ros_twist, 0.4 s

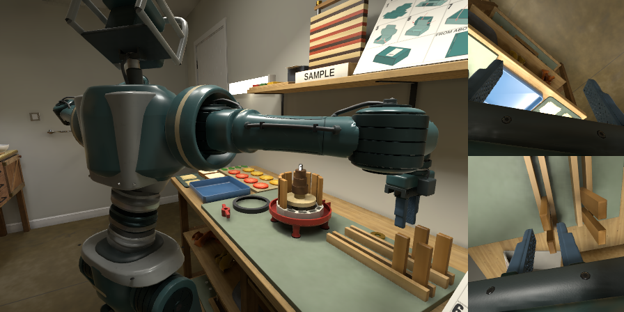R 332 -580 182, 0 0 -100, 87 -48 0, 30. L 302 359 353, 0 0 -100, 0 100 0, 110. Base. Camera -351 -561 461, 80 56 -20, 57 -82 -2

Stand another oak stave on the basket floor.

right_twist: {linear: {x: 0.001, y: 0.001, z: -0.083}, angular: {x: 0.00, y: 0.00, z: 0.00}}
right_gripper: {position: 0.030}
left_twist: {linear: {x: 0.000, y: 0.000, z: 0.000}, angular: {x: 0.00, y: 0.00, z: 0.00}}
left_gripper: {position: 0.110}
cmd_vel: {linear: {x: 0.000, y: 0.000}, angular: {z: 0.000}}
